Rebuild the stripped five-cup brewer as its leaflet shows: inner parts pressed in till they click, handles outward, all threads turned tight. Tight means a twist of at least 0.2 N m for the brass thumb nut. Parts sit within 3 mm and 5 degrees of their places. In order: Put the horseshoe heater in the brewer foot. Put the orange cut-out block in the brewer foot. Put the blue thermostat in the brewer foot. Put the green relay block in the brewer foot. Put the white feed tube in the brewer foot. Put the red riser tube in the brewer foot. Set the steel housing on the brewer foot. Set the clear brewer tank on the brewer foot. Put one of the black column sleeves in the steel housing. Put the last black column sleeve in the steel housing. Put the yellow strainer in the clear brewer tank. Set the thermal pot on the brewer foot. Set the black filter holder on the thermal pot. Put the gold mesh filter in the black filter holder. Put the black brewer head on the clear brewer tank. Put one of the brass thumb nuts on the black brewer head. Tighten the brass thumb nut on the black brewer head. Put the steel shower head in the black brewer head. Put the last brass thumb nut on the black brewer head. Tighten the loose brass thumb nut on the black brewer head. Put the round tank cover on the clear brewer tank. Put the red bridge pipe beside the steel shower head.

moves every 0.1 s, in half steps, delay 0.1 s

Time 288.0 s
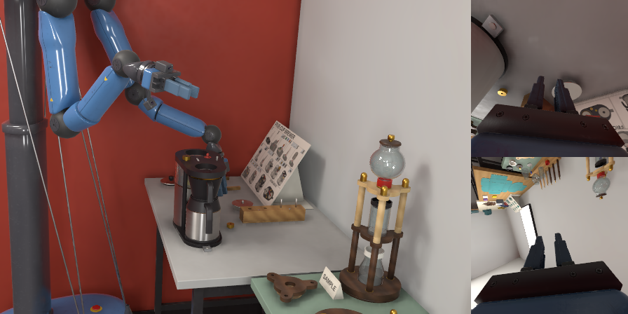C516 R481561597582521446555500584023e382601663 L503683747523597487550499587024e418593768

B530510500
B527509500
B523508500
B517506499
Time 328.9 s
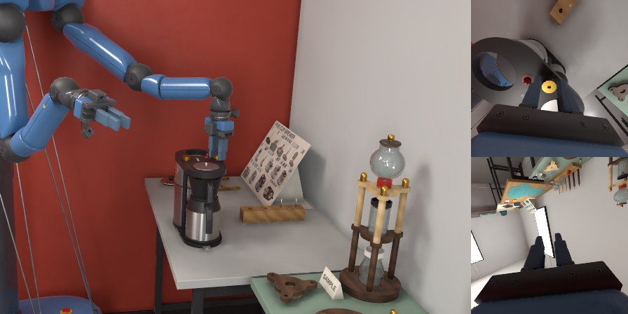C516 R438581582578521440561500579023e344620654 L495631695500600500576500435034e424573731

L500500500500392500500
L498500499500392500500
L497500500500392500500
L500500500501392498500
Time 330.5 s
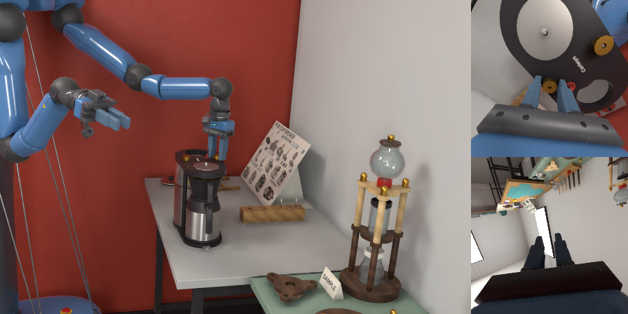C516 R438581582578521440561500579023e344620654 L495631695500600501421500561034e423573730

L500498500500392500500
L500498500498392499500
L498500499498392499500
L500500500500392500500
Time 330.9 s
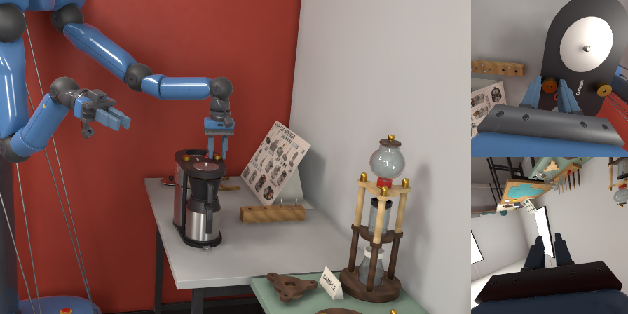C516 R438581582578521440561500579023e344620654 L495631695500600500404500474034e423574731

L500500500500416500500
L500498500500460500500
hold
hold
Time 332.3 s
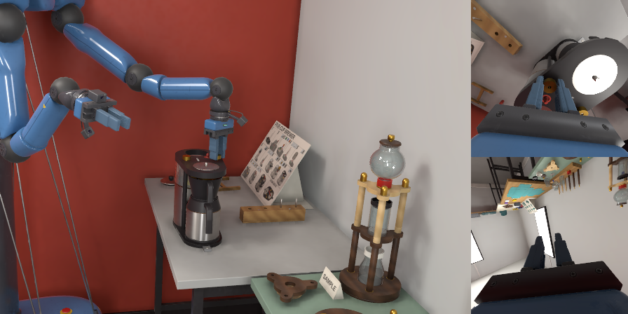C516 R438581582578521440561500579023e344620654 L495631695500600500434500425026e424573731

L500500500500598500500
L500500500500606500500
L500500500500608500500
L500500500500608500500
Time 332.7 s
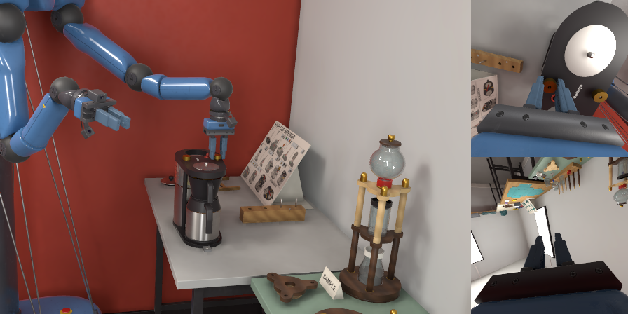C516 R438581582578521440561500579023e344620654 L495631695500600500402500479026e424573731

L500500500500608500500
L500500500500608500500
L500500500500608500500
L500500500500608500500
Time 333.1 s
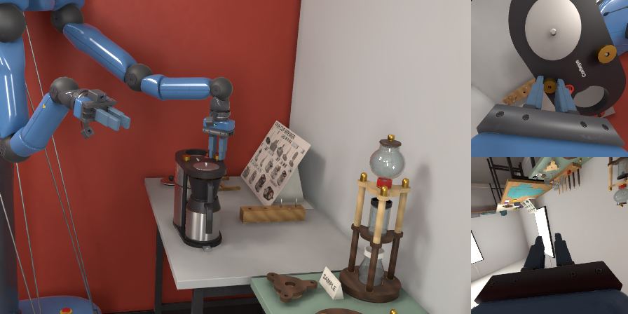C516 R438581582578521440561500579023e344620654 L495631695500600500418500558026e423573731

L500500500501608498500
L500500500501608498500
L500500500502608501500
L500500500502608501500
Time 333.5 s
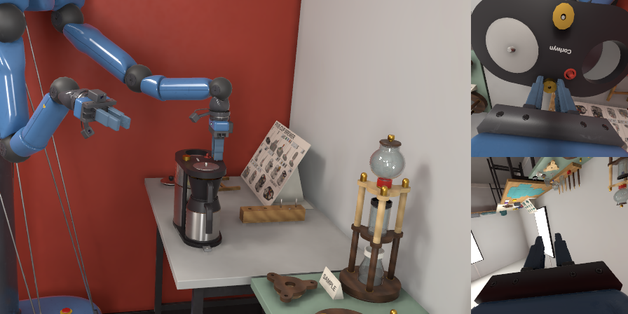C516 R438581582578521440561500579023e344620654 L495631695501600500487500599026e423574731

L500500500502608501500
L500500500501608498500
L500500500501608498500
L500500500500608500500
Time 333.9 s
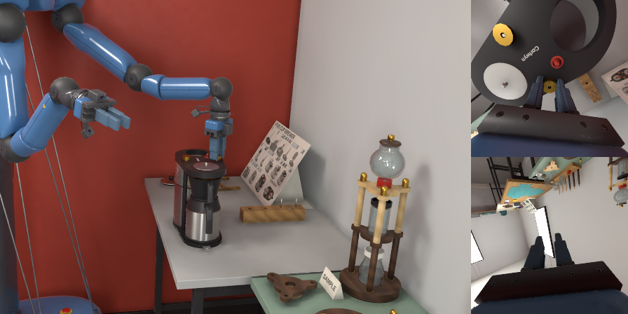C516 R438581582578521440561500579023e344620654 L495632695500600500564500577026e423574731

L500500500500608500500
L500500500501608498500
L500500500503608500500
L498500499502608501500
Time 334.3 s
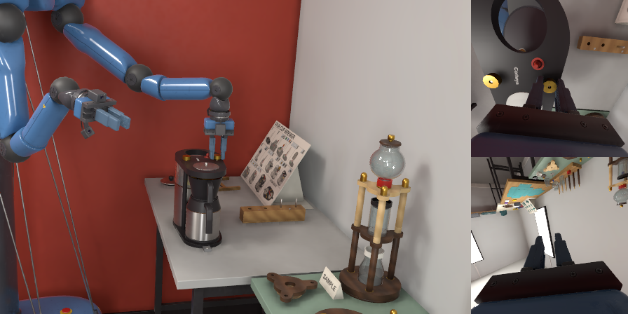C516 R438581582578521440561500579023e344620654 L495632695500600500599500516026e423574731

L498500499500608500500
L498500499500608500500
L498500499500608500500
L498500499502608501500
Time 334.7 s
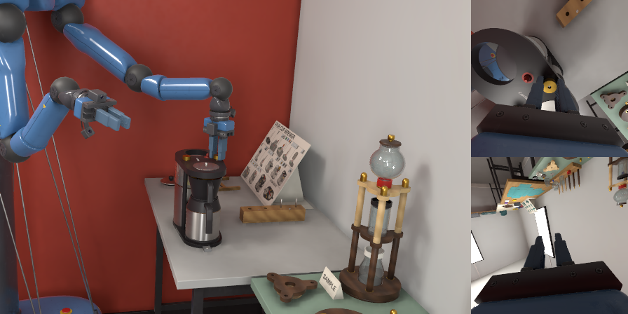C516 R438581582578521440561500579023e344620654 L495632695501600500572500431026e423574731

L498500499502608501500
L498500499500610500500
L498498499500584500500
L498498499500540500500
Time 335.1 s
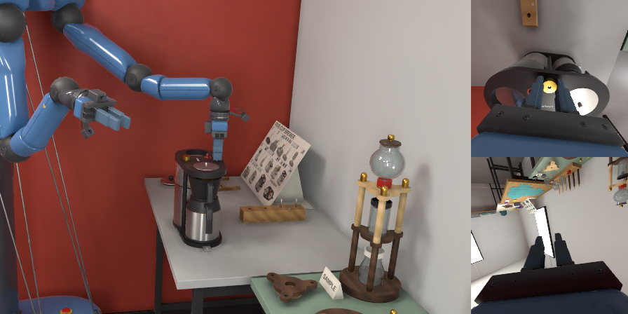C516 R438581582578521440561500579023e344620654 L495632695501600500498500400026e423574731

hold
hold
L498498499500500500510
L498498499500500500508
hold
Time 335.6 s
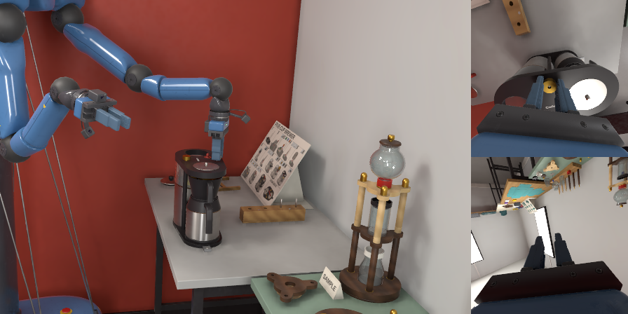C516 R438581582578521440561500579023e344620654 L495632695501600500481500402026e423574731

hold
L499500502500492500500
L500500503500454500500
L500500503500414500500
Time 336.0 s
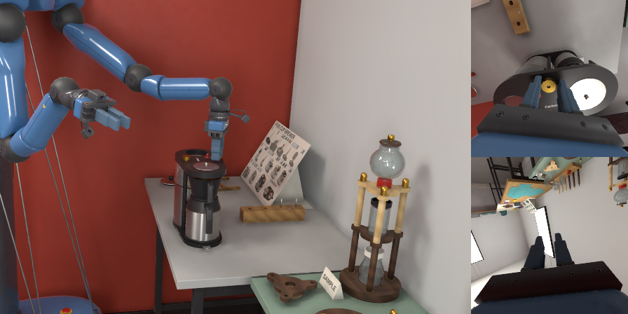C516 R438581582578521440561500579023e344620654 L495632695501600500483500401034e423574731

L500498500500396500500
L500500500500392500500
L500500500500392500500
L500498500500392500500
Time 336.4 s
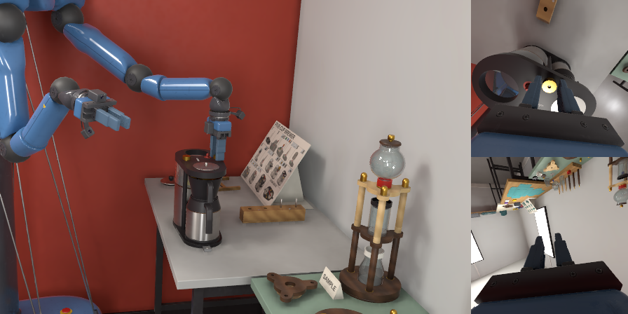C516 R438581582578521440561500579023e344620654 L495632695500600500553500415034e423574731

L500498500500392500500
L500500500500392500500
L500500500498392499500
L499498502498392499500
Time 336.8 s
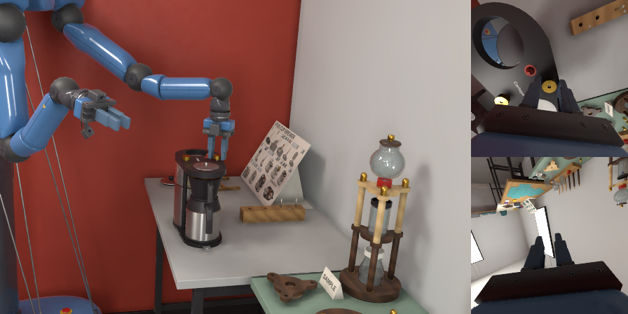C516 R438581582578521440561500579023e344620654 L495632695500600500598500481034e424573730

L499500502500392500500
L500500500500392500500
L498498499500392500500
L498498499500392500500
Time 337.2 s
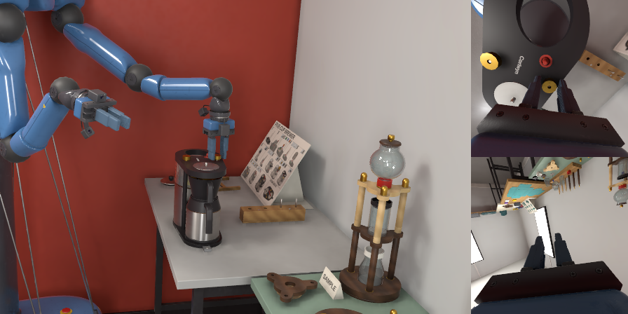C516 R438581582578521440561500579023e344620654 L495632695501600500581499559034e423573731

L500500500500392500500
L500500500498392499500
L500498500498392499500
L499500502500392500500
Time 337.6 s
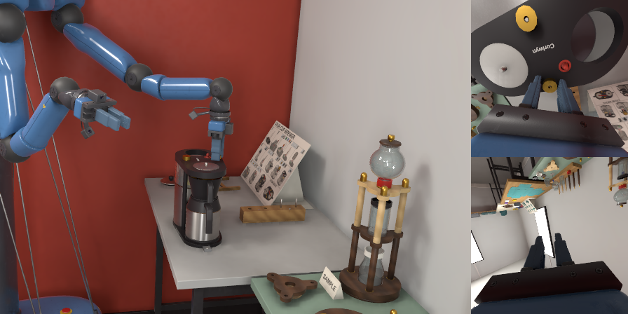C516 R438581582578521440561500579023e344620654 L495632695500600501522499598034e423573730

L499500502500392500500
L500500500498392499500
L500498500498392499500
L500498500500392500500
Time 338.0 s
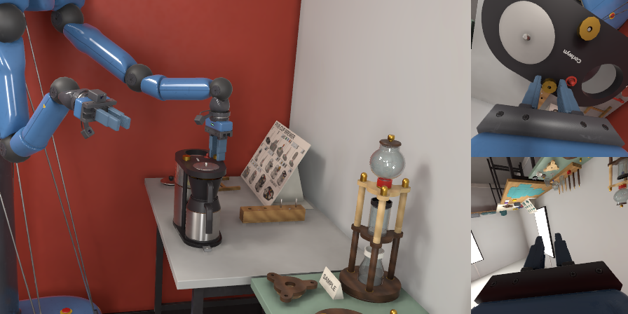C516 R438581582578521440561500579023e344620654 L495632695501600500435500576034e423574731

L500500500500392500500
L500500500498392499500
L500500500498392499500
L500498500500392500500
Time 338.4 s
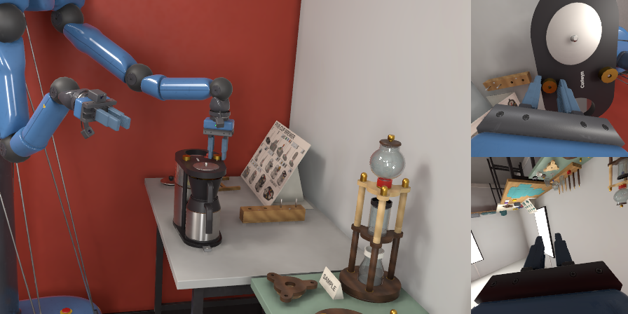C516 R438581582578521440561500579023e344620654 L495632695500600500401500514034e423574731

L500498500500392500500
L499500502500400500500
L499500502500438500500
L500500500500478500500
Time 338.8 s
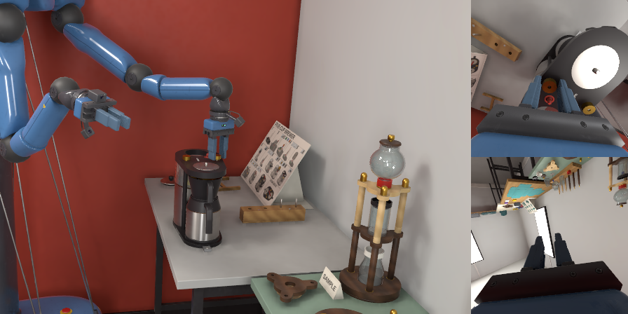C516 R438581582578521440561500579023e344620654 L495632695500600500427500431034e424573731

hold
L498498499500500500493
hold
L499500502500502500493
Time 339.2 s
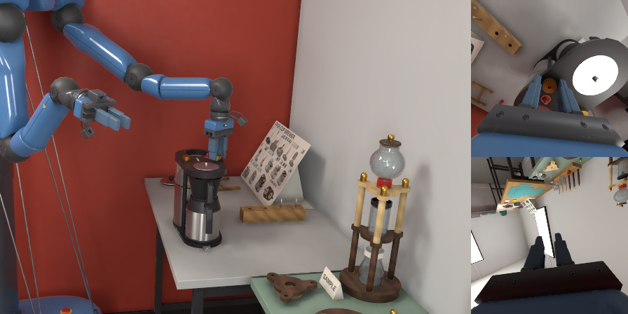C516 R438581582578521440561500579023e344620654 L495632695500600500435500424034e424573730

hold
L500500500500500500493
L500498500500500500493
hold
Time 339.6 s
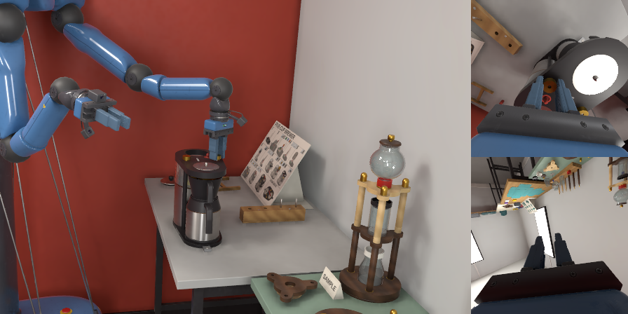C516 R438581582578521440561500579023e344620654 L495632695500600501434500425027e424573731

L500498500500500500493
L500498500500506500500
L500500500500544500500
L500500500500586500500
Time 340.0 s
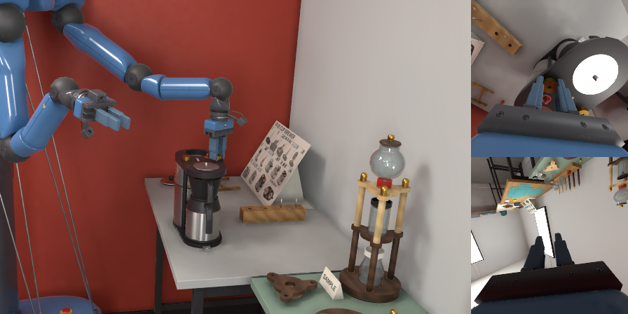C516 R438581582578521440561500579023e344620654 L495632695500600501433500426026e424573731

L500500500500606500500
L500500500500608500500
L500500500500608500500
L500500500500608500500
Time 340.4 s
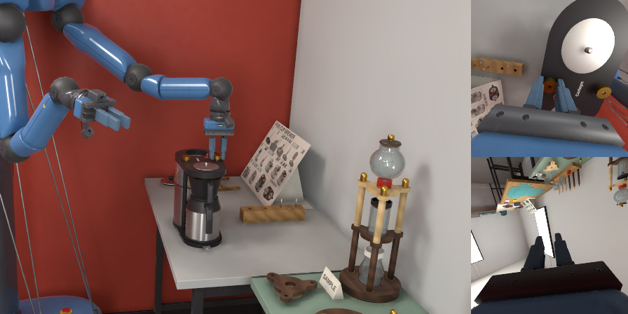C516 R438581582578521440561500579023e344620654 L495632695500600500401500490026e423573731

L500500500500608500500
L498500499500608500500
L498500499502608501500
L498500499502608501500
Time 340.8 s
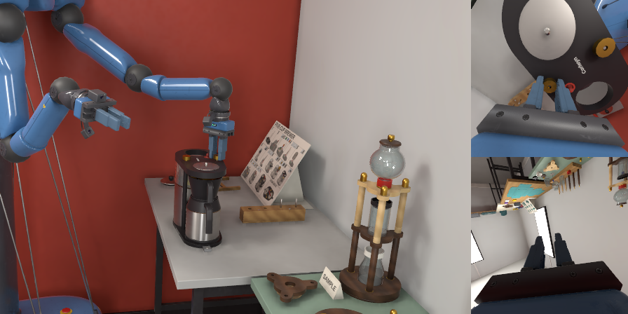C516 R438581582578521440561500579023e344620654 L495632695501600500425500566026e423574731

L500500500500608500500
L500500500502608501500
L500500500502608501500
L500500500500608500500
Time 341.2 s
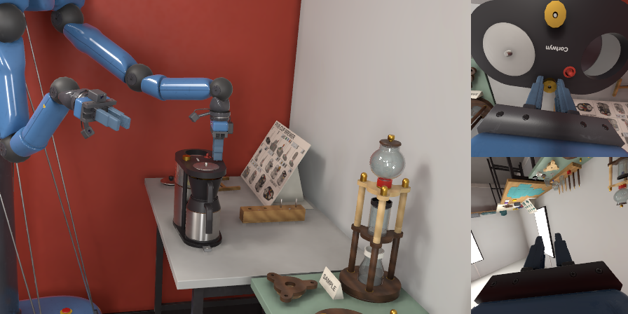C516 R438581582578521440561500579023e344620654 L495632695500600500487500599026e424573731

L500500500501608498500
L500498500501608498500
L500498500500608500500
L500500500500608500500
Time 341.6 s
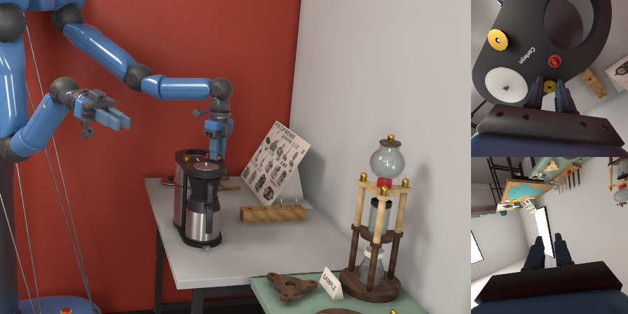C516 R438581582578521440561500579023e344620654 L495632695500600500571500570026e423574731

L500500500501608498500
L500500500501608498500
L500500500503608500500
L500498500502608501500
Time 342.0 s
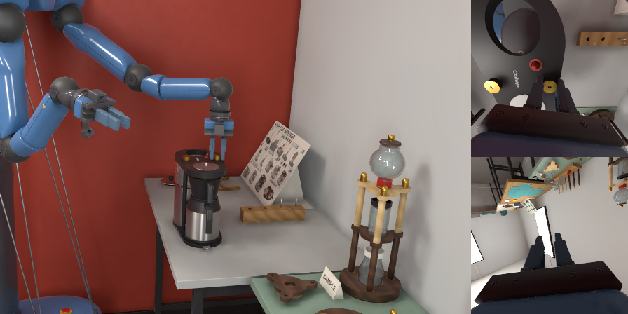C516 R438581582578521440561500579023e344620654 L495632695500600500600500496026e423574731

L500498500500608500500
L500500500500608500500
L500500500500608500500
L500500500500608500500
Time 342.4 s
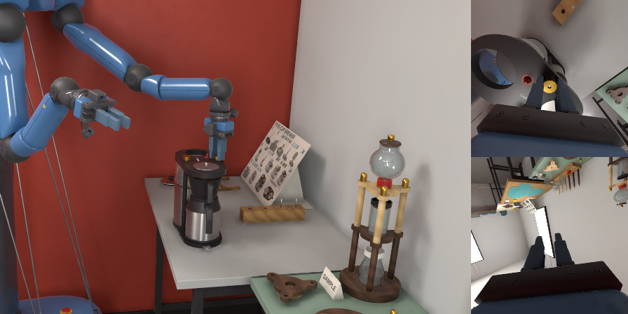C516 R438581582578521440561500579023e344620654 L495632695500600500565500424026e423574731

L500500500500608500500
L500498500502602501500
L500498500500564500500
L500498500500522500500
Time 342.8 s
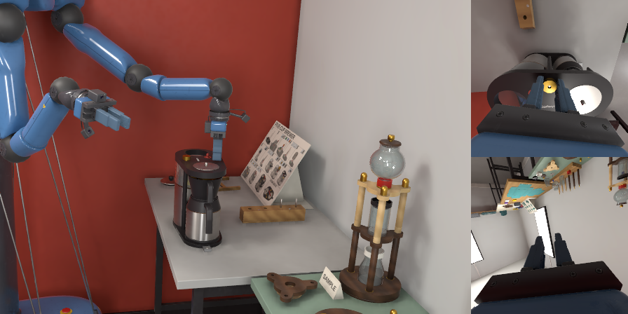C516 R438581582578521440561500579023e344620654 L495632695500600500490500400026e423573731

hold
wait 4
L498498499
hold
hold
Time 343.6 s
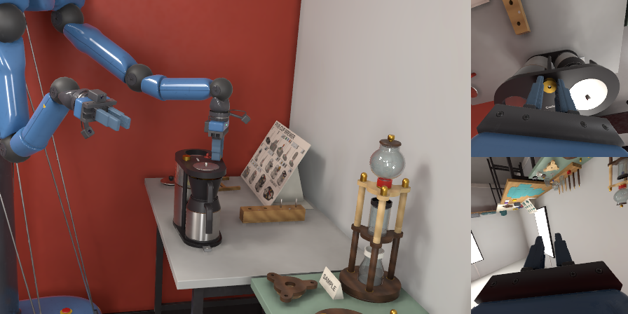C516 R438581582578521440561500579023e344620654 L495632695500600500481500402026e423574731

L498498499501500498510
L498498499500500500508
L498498499500500500500
hold
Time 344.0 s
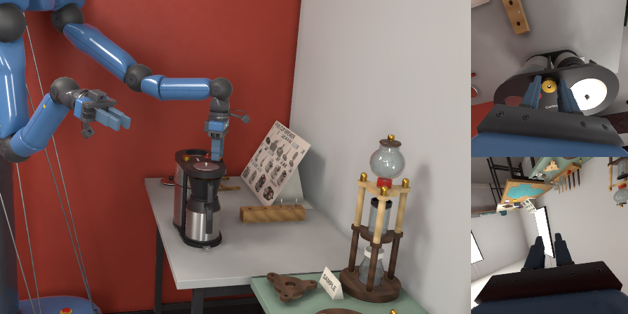C516 R438581582578521440561500579023e344620654 L495632695500600500481500402036e423574731

L499500502500476500500
L500500503500434500500
L500500503500404500500
L500500500500396500500
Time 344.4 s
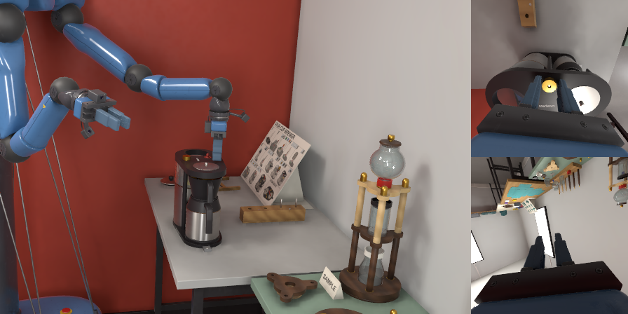C516 R438581582578521440561500579023e344620654 L495632695500600500514500401034e423574731

L500498500500394500500
L498498499500394500500
L498500499498394499500
L500500500498394499500
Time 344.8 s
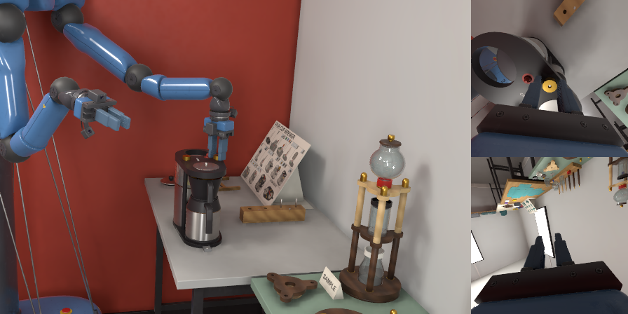C516 R438581582578521440561500579023e344620654 L495632695500600500581500441034e423573731

L499500502500394500500
L499500502500394500500
L500500500500394500500
L500498500500394500500
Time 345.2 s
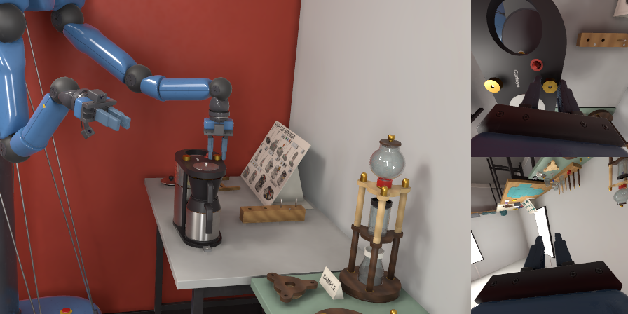C516 R438581582578521440561500579023e344620654 L495632695501600500598499518034e423574731

L500498500500394500500
L500500500500394500500
L500500500500396500500
L500498500498396499500
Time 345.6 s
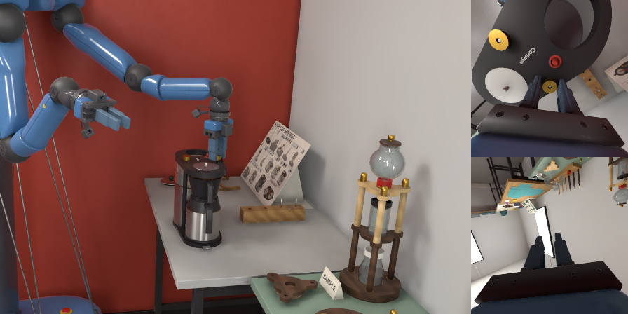C516 R438581582578521440561500579023e344620654 L495632695500600501555499583034e423574730

L500498500498394499500
L499500502500394500500
L499500502500394500500
L500498500498394499500
